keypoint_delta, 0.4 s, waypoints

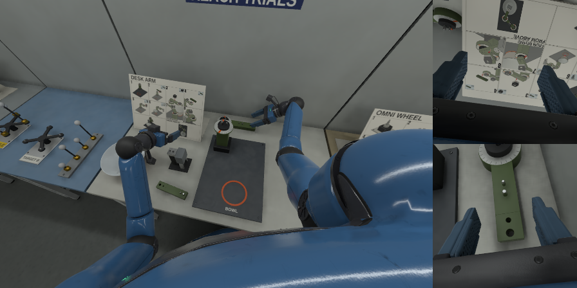R 210 649 628, -76 63 16, 21 0 98, 69. L -221 540 453, 24 57 79, -96 0 29, 94. Base. Camera 712, 0 82 58, 100 0 0

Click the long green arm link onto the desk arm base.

R483543503500500502501500502 L500500500 B500500500
